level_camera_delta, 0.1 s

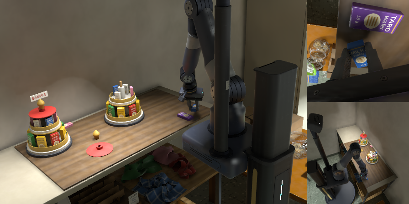R 153 833 1707, 15 94 30, -94 4 32, 27. Base. Camera 890, -3 42 91, 100 6 0

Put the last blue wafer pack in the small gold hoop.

R483478507501468489495 B500500500
